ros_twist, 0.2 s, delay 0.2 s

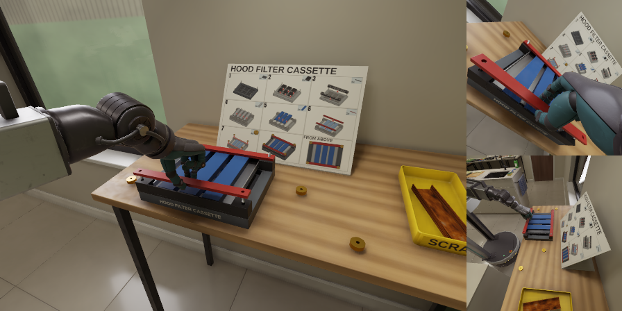R 630 -333 92, 2 -7 -100, 96 -29 4, 18, tips 15 32 122, 24 64 123, 7 65 123, -8 29 64, -17 31 56. Base. Camera 173 -515 425, 85 13 -50, 12 -99 -6

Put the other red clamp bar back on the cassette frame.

twist: {linear: {x: 0.003, y: 0.000, z: -0.016}, angular: {x: 0.04, y: -0.01, z: 0.00}}
gripper: {position: 0.003}
thumb: {thumb_x: 0.000, thumb_y: 0.000, thumb_z: 0.000}
index: {index_x: 0.000, index_y: 0.000, index_z: 0.000}
middle: {middle_x: 0.000, middle_y: 0.000, middle_z: 0.000}
ring: {ring_x: 0.000, ring_y: 0.000, ring_z: 0.000}
little: {little_x: 0.000, little_y: 0.000, little_z: 0.000}
cmd_vel: {linear: {x: 0.000, y: 0.000}, angular: {z: 0.00}}
